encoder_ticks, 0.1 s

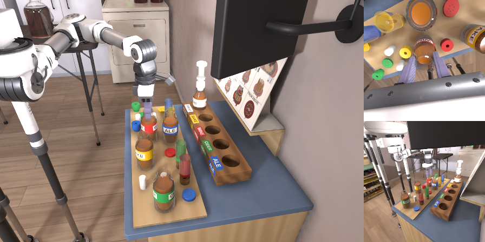R joints -86 100 86 131 80 87 134, 580 118 129, 1 0 -100, 1 -100 0, 37. Torso joints 623. Base. Camera 674 -652 606, 3 83 -56, 100 -3 1
1075,3182,3025,3540,2962,3033,3571,37,623,0,0,2048

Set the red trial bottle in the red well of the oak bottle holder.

1074,3187,3014,3538,2951,3039,3572,31,623,0,0,2048
